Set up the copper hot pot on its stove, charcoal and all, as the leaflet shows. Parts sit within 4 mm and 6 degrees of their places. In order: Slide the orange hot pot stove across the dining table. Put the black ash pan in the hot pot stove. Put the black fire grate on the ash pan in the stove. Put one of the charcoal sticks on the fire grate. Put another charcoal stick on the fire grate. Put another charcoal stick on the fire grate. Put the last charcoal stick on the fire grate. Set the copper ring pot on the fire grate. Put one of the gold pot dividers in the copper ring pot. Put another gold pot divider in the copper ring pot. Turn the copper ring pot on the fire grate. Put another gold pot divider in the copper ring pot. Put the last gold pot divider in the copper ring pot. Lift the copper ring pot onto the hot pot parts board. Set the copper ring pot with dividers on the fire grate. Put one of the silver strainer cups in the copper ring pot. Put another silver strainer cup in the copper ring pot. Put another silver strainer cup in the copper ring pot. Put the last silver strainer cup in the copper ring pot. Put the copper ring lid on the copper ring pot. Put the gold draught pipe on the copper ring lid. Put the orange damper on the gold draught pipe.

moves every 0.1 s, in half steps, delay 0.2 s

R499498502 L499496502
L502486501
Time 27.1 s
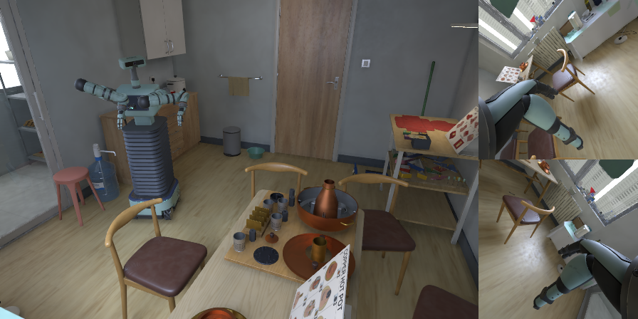C525 R283662762500600500495500400081t513490603i518589604m503590605e215590779 L387662774500600500505500600080t513510603i518411604m503410605e326619768

L506472499500502500500e503464502
L512450497500504500500e509438505
L516430495500504500500
L518418493500506500500
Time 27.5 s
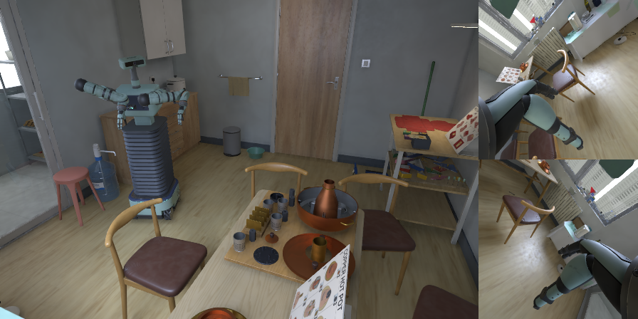C525 R283663762500600500495500400081t513490603i518589604m503590605e215590779 L388656774500600500506500600080t513510603i518411604m503410605e328611768

L522410492498506499500
L522412492498506499500
L519418492500506500500
L515432494500504500500
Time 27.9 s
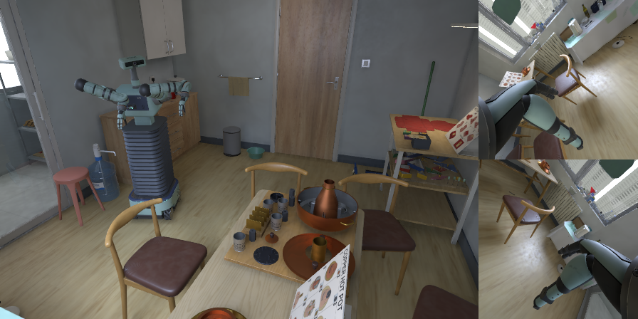C525 R283663762500600500495500400081t513490603i518589604m503590605e215590779 L393636771500600500511500599080t513510603i518411604m503410605e331596771

L511450496500504500500
L506470499
L502486501
hold
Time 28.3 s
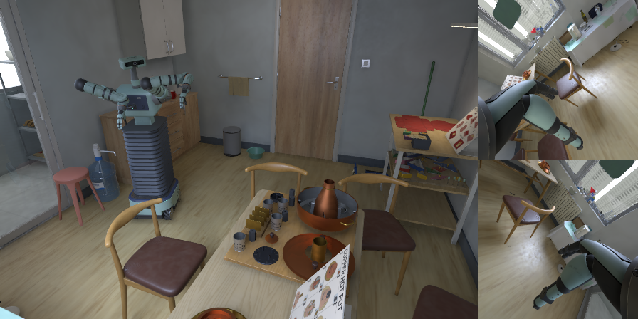C525 R283663762500600500495500400081t513490603i518589604m503590605e215590779 L396627770500600501514499599080t513510603i518411604m503410605e333588774

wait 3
R499496504 L498496503
R498494506 L496494505
hold
hold
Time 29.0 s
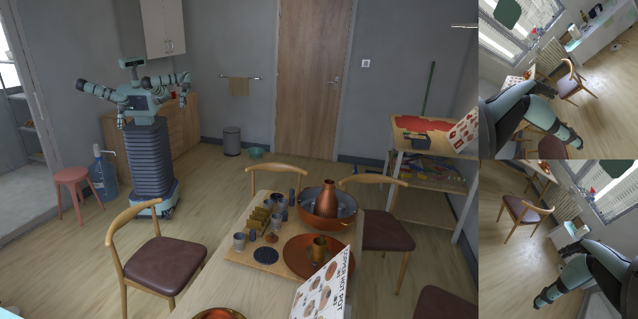C525 R283662762500600500495500400081t513490603i518589604m503590605e215590779 L396627770500600500514500599080t513510603i518411604m503410605e333587775

hold
hold
R500496500500504497500
R502492497500510490500
R505486494500520480500
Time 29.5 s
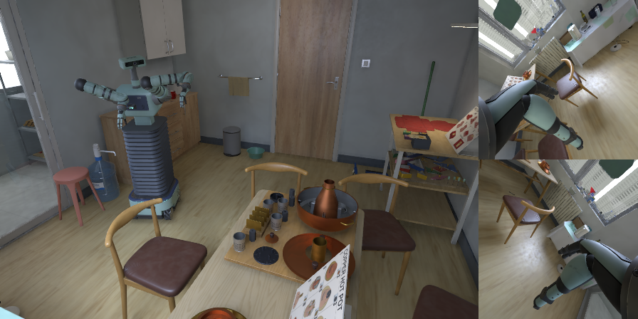C525 R283662762501600500494500400081t513490603i518589604m503590605e215590779 L395626770500600500514500599080t513510603i518411604m503410605e333587775

R507480488502532471500
R508476481504542462500
R508470473506554454500
R503462467506564446500
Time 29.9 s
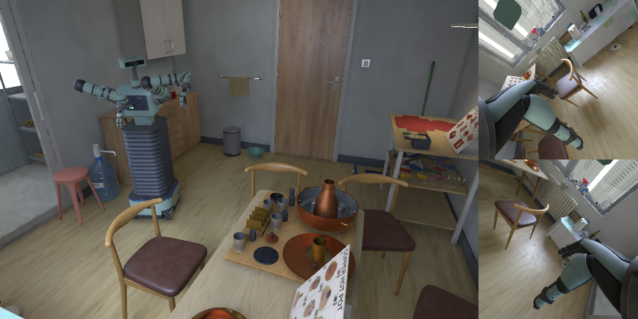C525 R285659759517598500476504403081t513490603i518589604m503590605e211593779 L395626770500600500514500599080t513510603i518411604m503410605e333587775

R495456458507574439500
R482452451510584432500
R469452445514594427500e455538506
R454450439516602424500
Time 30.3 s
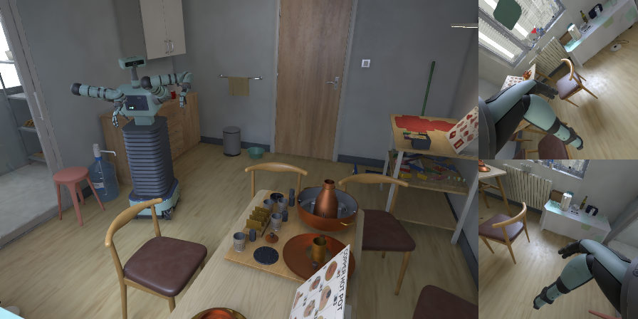C525 R285649749559579482433534434081t513490603i518589604m503590605e203601779 L395626770500600500514500599080t513510603i518411604m503410605e333587775

R436448435516610421500
R417454438520616419500
R399460442521620418500
R382466449524626417500
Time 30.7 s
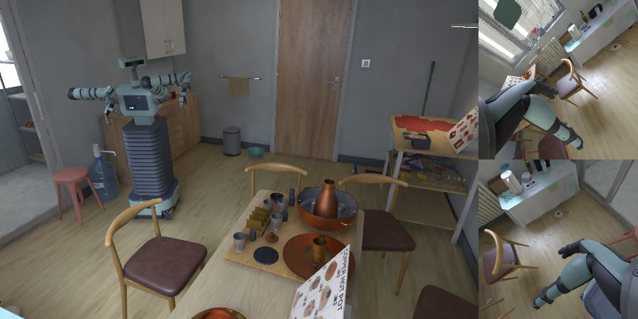C525 R275639735565549442435576491081t513490603i518589604m503590605e192610782 L395626770500600500514500599080t513510603i518411604m503410605e333587775

R371474461527628417500
R367482473527628417500
R366488487527628420500e453528537
R367492498527626422500
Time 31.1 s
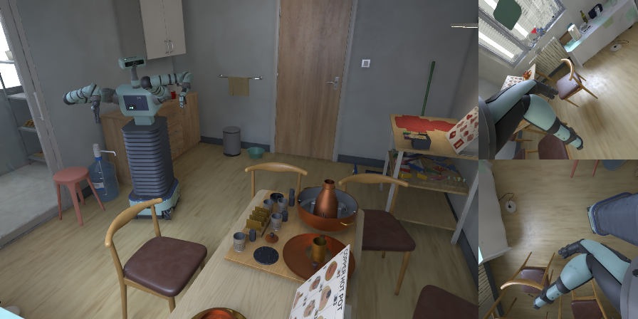C525 R242632723507538408524589539081t513490603i518589604m503590605e180619789 L395626770500600500514500599080t513510603i518411604m503410605e333587775

R373494510528622425500
R381494519526618427500
R393492523524612433500
R405490528522606436500
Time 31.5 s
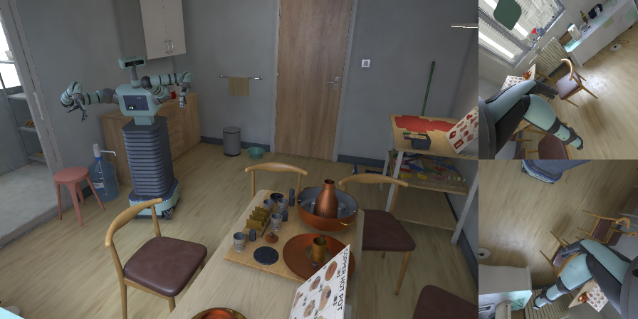C525 R216632724463564432584554505081t513490603i518589604m503590605e170625799 L395626770500600500514500599080t513510603i518411604m503410605e333587775

R415486528519598439500e471506541
R425484528517588445500
R436484527515578451500
R448482525513570457500
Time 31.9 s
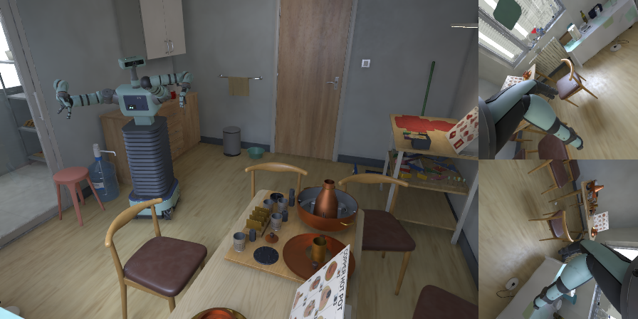C525 R193630732468593480576512436081t513490603i518589604m503590605e163627808 L395626770500600500514500599080t513510603i518411604m503410605e333587775

R457484523511558463500
R465484519508546471500e490498520
R473486515507536478500e492494517
R481488511504526485500e495496509
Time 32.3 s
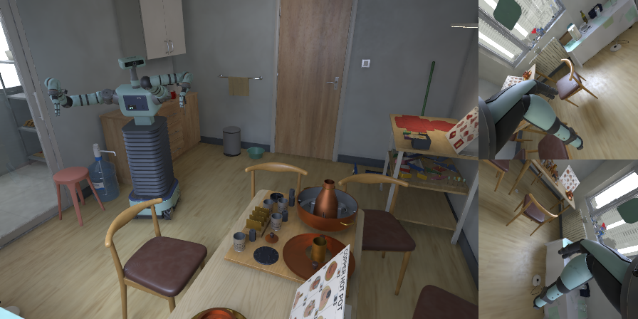C525 R183628737492600497542501409081t513490603i518589604m503590605e160628814 L395626770500600500514500599080t513510603i518411604m503410605e333587775

R492494507502514491500e499500502
hold
R502496501
hold
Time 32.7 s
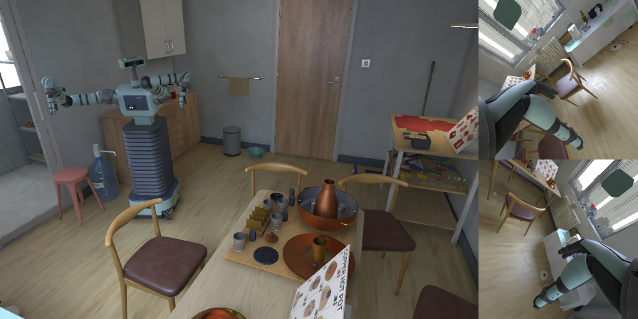C525 R181627738500600500530500405081t513490603i518589604m503590605e159627816 L395626770500600500514500599080t513510603i518411604m503410605e333587775

hold
R502496504
hold
R505496504
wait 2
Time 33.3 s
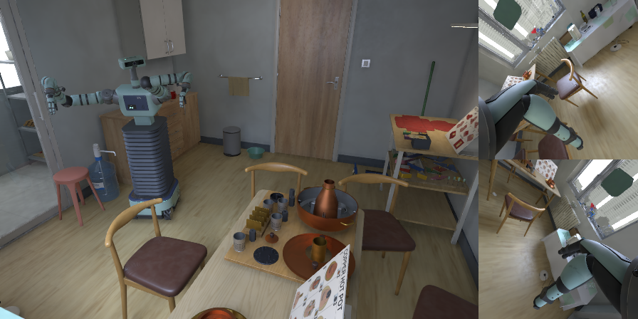C525 R181626738500600500530500405081t513490603i518589604m503590605e159627816 L395626770500600500514500599080t513510603i518411604m503410605e333587775

hold
B502501503
B508503511
B517507523
L506502495500500500500 B527511536
